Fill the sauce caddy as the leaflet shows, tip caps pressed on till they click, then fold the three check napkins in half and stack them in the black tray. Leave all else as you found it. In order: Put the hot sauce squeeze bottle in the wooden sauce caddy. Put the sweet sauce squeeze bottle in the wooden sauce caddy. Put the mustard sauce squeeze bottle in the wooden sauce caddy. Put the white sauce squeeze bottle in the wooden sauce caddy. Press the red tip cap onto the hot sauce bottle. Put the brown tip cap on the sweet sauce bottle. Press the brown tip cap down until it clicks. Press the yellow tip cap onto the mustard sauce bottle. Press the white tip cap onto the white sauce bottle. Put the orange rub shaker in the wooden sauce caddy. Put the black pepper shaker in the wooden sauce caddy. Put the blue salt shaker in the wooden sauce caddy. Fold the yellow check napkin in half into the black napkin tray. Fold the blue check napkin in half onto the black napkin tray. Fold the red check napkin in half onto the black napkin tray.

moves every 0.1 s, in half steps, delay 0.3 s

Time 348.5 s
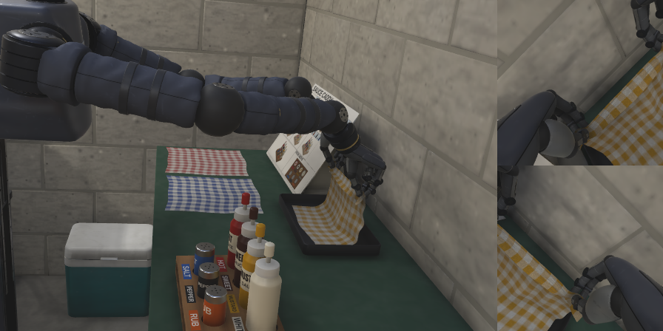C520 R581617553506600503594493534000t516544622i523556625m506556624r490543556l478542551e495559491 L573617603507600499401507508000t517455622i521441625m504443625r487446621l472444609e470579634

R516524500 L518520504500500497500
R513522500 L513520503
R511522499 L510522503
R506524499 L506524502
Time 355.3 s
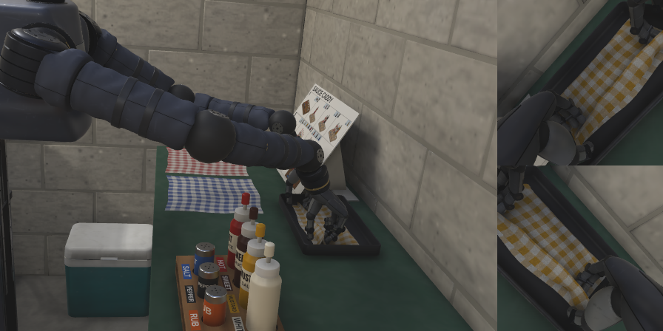C520 R559645550482598494593519533027t515526624i523569625m506569625r490540566l478539560e492570488 L551645600481598501402481508029t515474624i521431625m504429625r487431621l472429609e463590635

R492498501t499498501i500499500m500499500r500500501l500500501 L491498498t501493498i500504499m500501499r500504500l500504500
R491498498t500503500m500497500 L491498498t500498500i500501500m500501500r500504500l500504500
Rt501510498i500496499m500495499r500500498l500500498 Lt501492498i500503499m500504499
Rt500501500i500501500m500501500r500500501l500499500 Lt501488496i500506498m500505499
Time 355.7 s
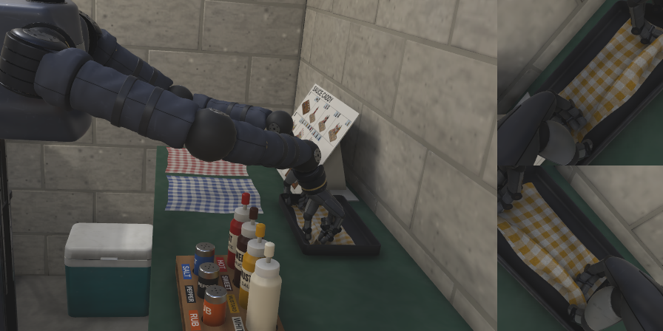C520 R557646550482598494593519533021t515530623i523566625m506566624r490540565l479539559e492569487 L549645600481598501402481508023t515471624i521434625m504433625r487435621l472434609e462591636

Rt499495501i500501501m500501501r500500501l500500501 Lt499505502i500498501m500500501r500496500l500496500
Lt499509503m500498501
Rt500496501
hold
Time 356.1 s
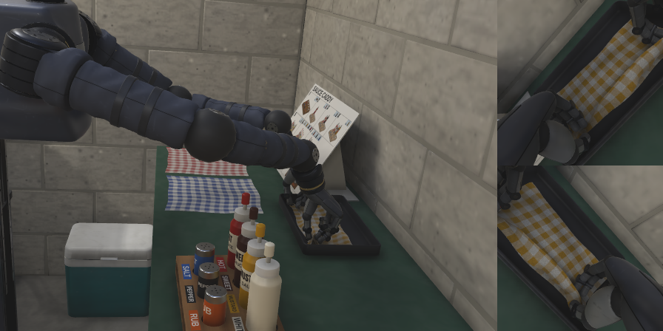C520 R556645550482598494593519533015t516534623i523564624m506564624r490540565l479539559e492569486 L548645600481598501402481508007t516460621i521440623m504437624r487438621l472436609e461591637

Rt500495500i500504500m500504500 L500498500t500504500i500497500m500497500r500497500l500497500
R500494500501500498500t500496500 L500492500501500498500t500506500i500496500m500496500r500496500l500496500
R502486501 L502484501500500497500t500507500
R503478500501500496500 L503478502499500494500t500506500
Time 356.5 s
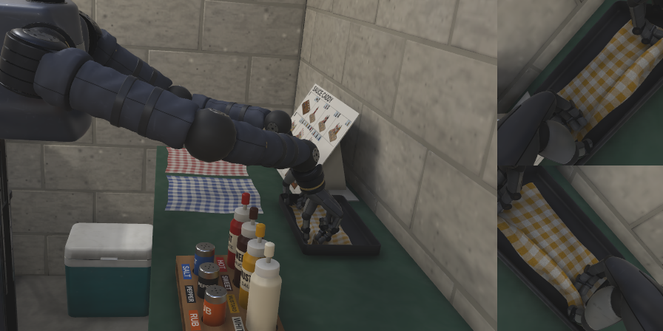C520 R556645550482598494592519533022t515528624i523565626m506565625r490540566l479539560e492569486 L548645600481598501402481508021t515470625i521434625m504434625r487434621l472432609e461591637

R504474498502500494500t500496500i500503500m500504500 L506472502499500494500t500506500i500497500m500497500r500497500l500497500
R510472500502500494500t500489500i500510500m500510500 L513472500499500494500t500510500i500490500m500490500r500490500l501490500
R518472504502500494500t500490500 L523474500499500492500t500508500r500490500
R528480504503500492500m500506500 L533484500499500492500t500505500l500493500
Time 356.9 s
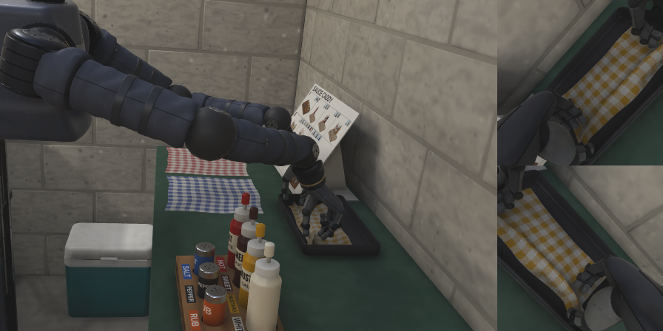C520 R557642550484599494593517533029t515525624i523569626m506569625r490540566l479539560e493568485 L549642600484599501402484508032t515477624i521431625m504431625r487430621l472429609e461591638

R532488505503500492500 L539492503501500493500
R535494504502500494500 L542494502501500493500
R538494504501500493500 L542494502501500493500
R538494507502500491500 L542494502499500492500
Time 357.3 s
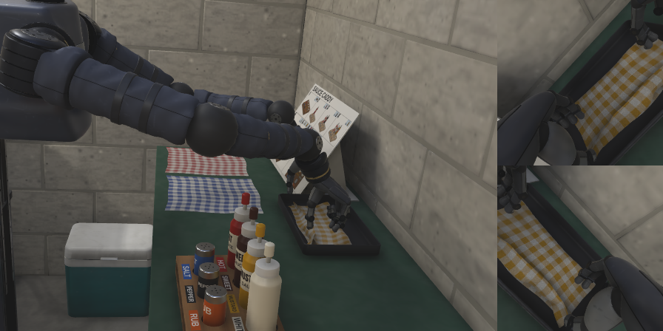C520 R561637551489599497594511533049t515515624i523579626m506579626r490540566l479539560e493566484 L555637600489599500401489508050t515486624i521421626m504421625r487420621l473418609e463589638

R538494507503500492500 L542494502499500492500
R533496506502500494500 L537496501499500494500
R528496504502500494500 L531496499499500494500
R522496502502500494500 L524496501499500494500
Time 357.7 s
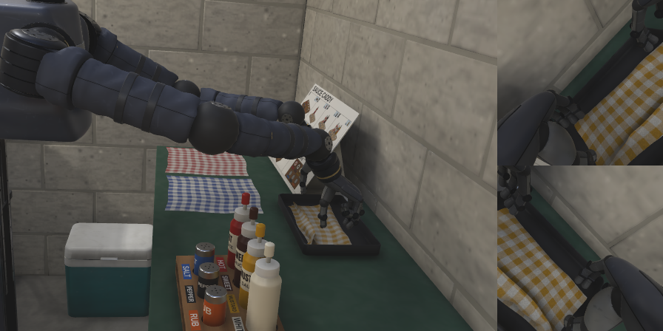C520 R570636552494600498594506533050t515514624i523579626m506579626r490540566l479539560e493567489 L564636601494600500401494508050t515486624i521421626m504421625r487420621l472418610e467586632

R517496501 L517496501
L510498500
hold
hold
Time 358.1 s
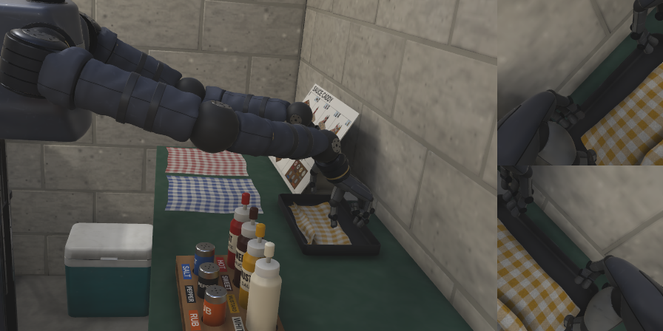C520 R575635553498600499594502533050t515514624i523579626m506579626r490540566l479539560e493567494 L571635601498600500400498508050t515486624i521421626m504421625r487420621l472418610e471583627

hold
R500506500501500498500t500492500i500508500m500508500 L498506499501500498500t500508500i500492500m500492500r500492500l500492499
R500514503 L500514497500500497500
R499520502500500497500 L500520497500500497500
R499520502 L500520497
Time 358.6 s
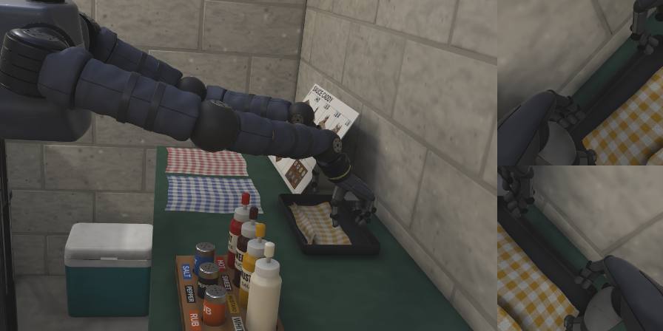C520 R576635553498600500594502533051t515514624i523579626m506580626r490540566l479539560e493568495 L571635601498600500400498508051t515486624i521421626m504420625r487420621l472417610e471582626

R499522502501500498500 L500520497500500497500l500501501
R499520504502500497500 L500520497
R498520503 L498522496500500497500l501500500
R499522502500500497500 L499522494
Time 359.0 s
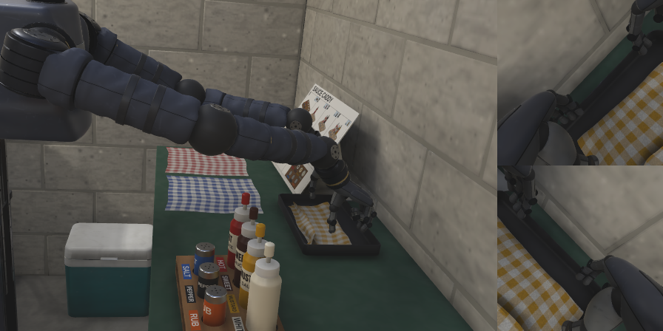C520 R576639553500600500594500533065t515506624i523587626m506587625r490540566l479539560e493570496 L571639600500600500400500508066t515494624i521413626m504413625r487412621l472410609e471584625

R500520500 L500520497l500499500
R500518500 L501516498
R500514500 L500514500
R499510502 L500510500
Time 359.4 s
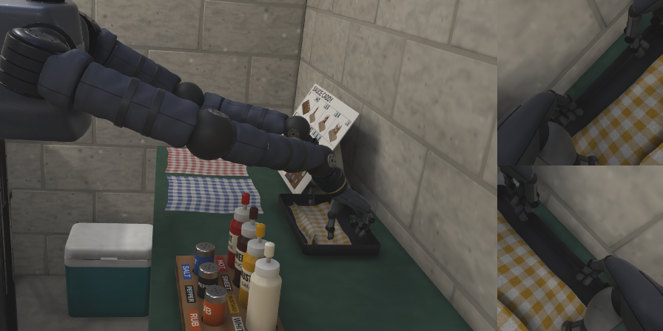C520 R576644554502600501594498534066t515506624i523587626m506587625r490540566l479539560e492572497 L571644599501600499400501508066t515494624i521413626m504413625r487412621l473412609e470586624

R500508500 L499506502
R500506500 L500506500
hold
hold
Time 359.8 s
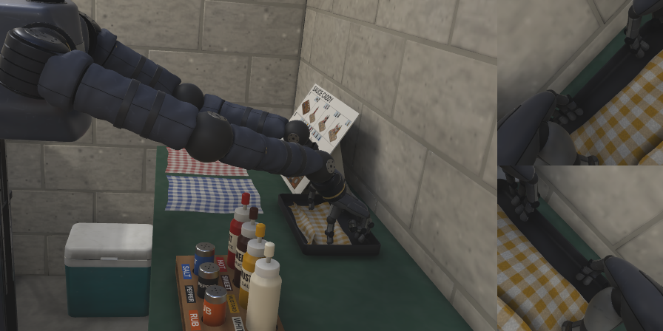C520 R576647554502600501594498533066t515506624i523587626m506587625r490540566l479539560e491574499 L571647599502600499400502508066t515494624i521413626m504413625r487413621l472410609e470586622

Rt501500500 L500502500
Lm500499500
Lt501499500
R501502498 Lr501498500
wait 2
R503504500t500503501i500498500m500498500 L502504501500500497500t500497500i500502500m500502500r500502500l500503500
R504504501501500498500t500508500m500497499r500500499l500500499 L504506501t500493500i500503500r499506500l500506500
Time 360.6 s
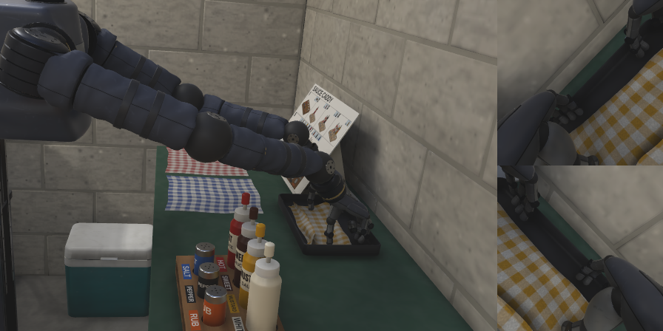C520 R576647554502600500594498533066t515506624i523587626m506587625r490540566l479539560e491574500 L571647599501600500400501508066t515494624i521413626m504413625r488412622l472410609e470586622

R504504501t500504500i500498500m500497500r499500500l501500500 Lt501480499i500509500m500505500
R506506499t500504500i500495500m500495500 L506506502t501475497i500511499m500506499r500505500l500503500
R507506498t500504500 Lt500499500i500502500m500503500l500502500
R507506498i500496500m500495500 L506506502t500499500i500504500m500503500r500507500l500506500
Ri500496500m500496500r501500500 L506504502t501492499i500508499m500505500r500508500l500508500
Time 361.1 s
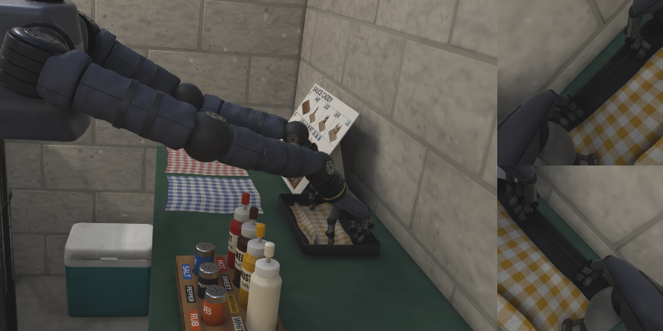C520 R576647554502600501594498533060t515510624i523585626m506584625r490540566l479539559e491575500 L572647599502600499400502508057t515488624i521417626m504415625r487417622l472416609e470586622

R506506499t500505500 Lt501485497i500511498m500506499
Lt501490498i500506499r500504500l500504500
Ri500498500m500498500 Lt500499500m500503500r500504500l500504500
Rt501513499i500493499m500493499r500500498l500500498 Lt499504502i500500501r500505500l500505500
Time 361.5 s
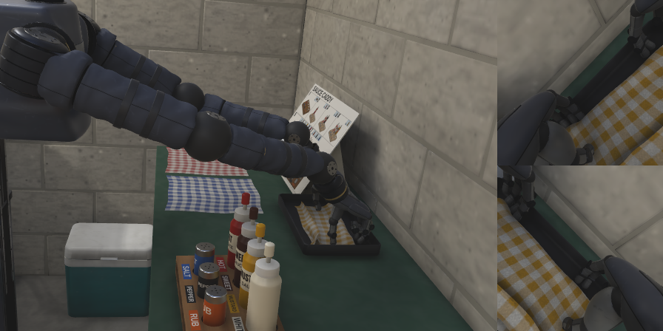C520 R577647553502600501594498533053t515511624i523580626m506579625r490540566l479539560e491575501 L572647600502600499400502508038t515476623i521426625m504421625r488424622l472422609e471585621

Rt501523496i499489498m500489497r500500497 Lt499505502i500499501
Rt501523496i499489498m500489497l500500497 L502502501t499505502
R502504501t501511498m500493499r500500497 Lm500501500r500502500l500502500
Rt500500501i500497500m500497501r500500497l501500498 Lt500504501
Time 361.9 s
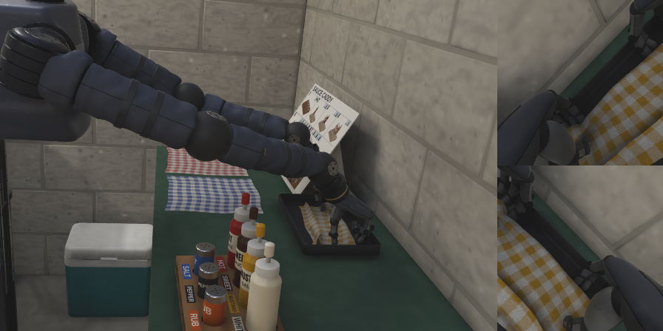C520 R577647553502600501594498533045t515515624i523575625m506575625r491540566l479539559e491575502 L573648600503600499400503508024t516467622i521432624m504426624r488430622l472428609e471585621

Rt499495502i501499501l501501498 Lt500504501r500502500
Rr499500498l500500498 Lm500501501
R500498500t500494502i501501501m500502501l500500499 L499500502t500505501i500499500m500500501r500499500l500499500
R501494498t500491502i500505501m500506501r500500502l500500502 L499496502t500507501i500497500r500495500l500496500
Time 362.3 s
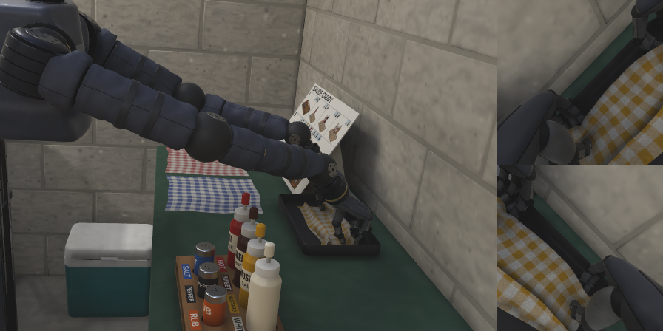C520 R578648553502600501594498533015t516535621i523565624m506564623r491540562l479539556e491575502 L573647600503600499400503508026t515470623i521431625m504427625r488433622l472431609e471585621

R501488498t500489502i500509501m500509502l500500503e506486492 L499490502t500508501i500496501m500499500r500492500l500493500
R497482500t499491501m500508501r500500502l500500503 L498482499t500506501i500496501l500493500
R496476499499500502500r500500502 L497474498500500503500t500504500i500498500m500499500r500496500e502488514
R496474499r500500502l500500502 L496472499
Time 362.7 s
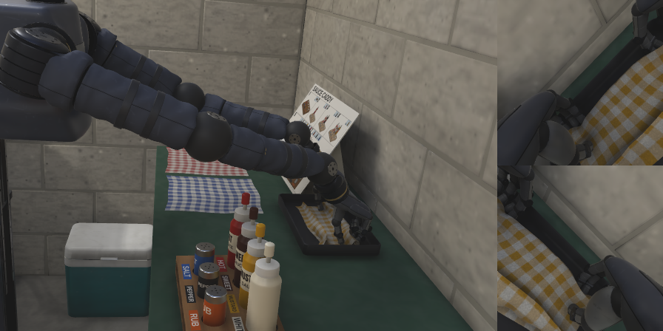C520 R578647553502600501594498533023t516528624i524566625m506566624r490540561l479540555e491575501 L573647600502600499400502508031t515474624i521430625m504427625r488432622l472430609e471585621

R496472499t500499500i500501500r500500502 L494470501
R496472499500500503500r500500502 L492472501
R491474498l500499501 L487474500500500503500
R486476499499500502500 L483478499
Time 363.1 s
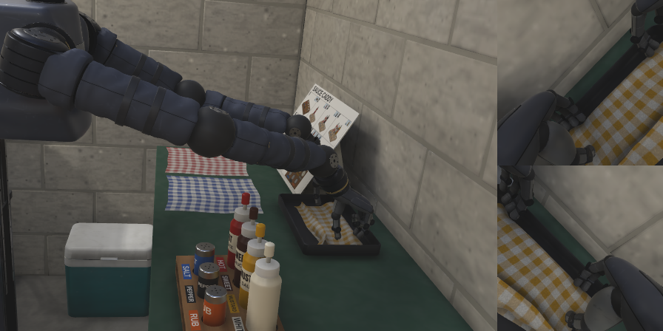C520 R577642553502600500594498533039t515520625i524574626m506574625r490540564l479540558e492571498 L572642600501600500400501508039t515480624i521426625m504426625r488425622l472423609e471584624

R481484495498500503500 L477484500500500503500
R478488493 L473490502500500503500
R473492492500500503500 L472494501
R472492493500500503500 L470494499500500503500
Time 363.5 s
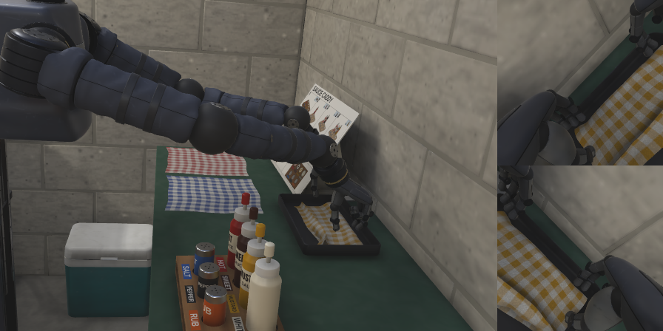C520 R575637553500600500594500533040t515519625i524574626m506574625r490540566l478539560e493568493 L570637600500600500400500508040t515481624i521426625m504426625r488425622l472423609e470584628

R475494493 L472494501499500504500
R478496493498500503500 L474494500
R481498495 L480496502
R487496497 L486498502
